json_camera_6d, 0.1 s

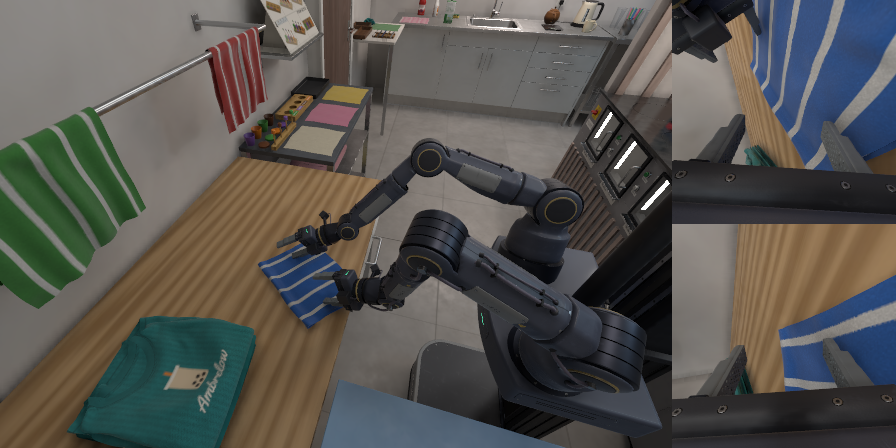R -160 87 1030, -89 35 29, 44 47 77, 80. L -39 193 920, -83 8 56, 32 88 35, 80. Base. Camera 1650, 0 -72 -69
{"right": {"position": [-0.160, 0.087, 1.030], "rotation": [-0.129, -0.811, 0.571, 0.438, 0.470, 0.766], "gripper": 0.080}, "left": {"position": [-0.039, 0.193, 0.920], "rotation": [0.461, -0.468, 0.754, 0.324, 0.880, 0.347], "gripper": 0.080}, "base": [0.000, 0.000, 0.000]}

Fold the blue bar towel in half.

{"right": {"position": [-0.169, 0.095, 1.023], "rotation": [-0.206, -0.798, 0.567, 0.419, 0.452, 0.788], "gripper": 0.080}, "left": {"position": [-0.028, 0.189, 0.926], "rotation": [0.408, -0.486, 0.773, 0.346, 0.866, 0.361], "gripper": 0.080}, "base": [0.000, 0.000, 0.000]}
